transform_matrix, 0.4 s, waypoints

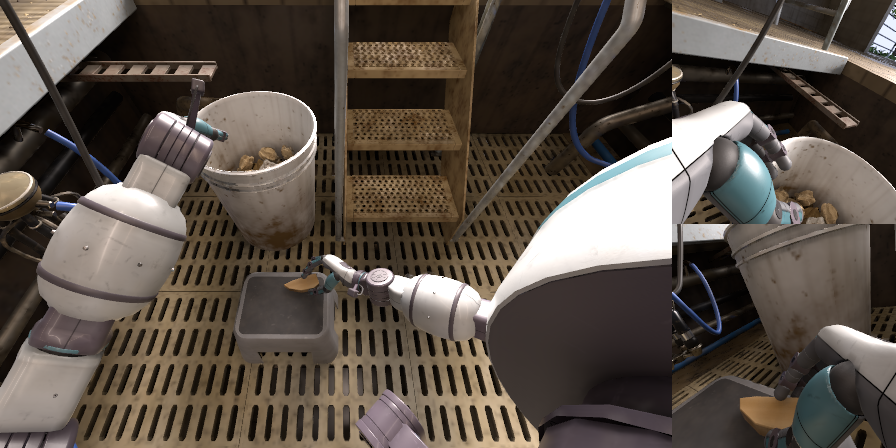R 582 -249 247, 41 65 -64, 89 -43 15, 38, tips 21 25 153, 31 80 155, 6 87 154. L 858 -226 695, 34 -68 -65, -89 -45 0, 40, tips 21 -28 153, 30 -89 154, 6 -88 155. Camera 261 -51 1110, 40 -40 -82, -71 -71 0
right matrix: 0.180 0.892 0.414 0.582 0.632 -0.428 0.646 -0.249 0.753 0.146 -0.641 0.247; gripper: 0.038; thumb: 0.021 0.025 0.153; index: 0.031 0.080 0.155; middle: 0.006 0.087 0.154
left matrix: 0.291 -0.893 0.342 0.858 -0.579 -0.449 -0.680 -0.226 0.761 0.000 -0.648 0.695; gripper: 0.040; thumb: 0.021 -0.028 0.153; index: 0.030 -0.089 0.154; middle: 0.006 -0.088 0.155

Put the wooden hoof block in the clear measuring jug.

right matrix: 0.187 0.892 0.411 0.575 0.646 -0.426 0.633 -0.256 0.740 0.147 -0.656 0.284; gripper: 0.024; thumb: 0.023 0.045 0.149; index: 0.030 0.065 0.150; middle: 0.006 0.081 0.152
left matrix: 0.291 -0.893 0.342 0.859 -0.579 -0.449 -0.680 -0.226 0.761 0.000 -0.648 0.695; gripper: 0.041; thumb: 0.022 -0.027 0.153
